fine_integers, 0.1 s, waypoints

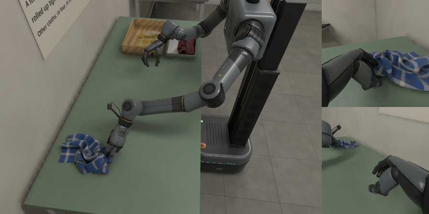R 521 67 143, -3 43 -90, 96 25 9, 34, tips 17 22 124, 26 72 124, 6 72 124, -13 40 66. L 674 561 33, 51 4 -86, 8 -100 0, 41, tips 17 -18 123, 26 -76 125, 6 -76 125, -13 -40 67. Base. Camera 391 1151 963, 5 -68 -73, -100 -8 1
52077,6720,14349,-17003,-22370,-4768,3380,1667,2167,12359,2582,7211,12446,560,7182,12449,-1308,3980,6617,67376,56122,3305,-30051,-1233,-8255,4141,1651,-1789,12345,2617,-7575,12457,560,-7587,12453,-1311,-4040,6690,0,0,0

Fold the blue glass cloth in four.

52074,6734,14354,-16996,-22429,-4791,3414,1674,2148,12359,2604,7155,12432,560,7189,12445,-1340,3967,6570,67330,56232,3241,-30043,-1286,-8284,3389,1651,-2289,12345,2617,-7175,12457,560,-7188,12453,-1326,-4071,6630,2,0,3
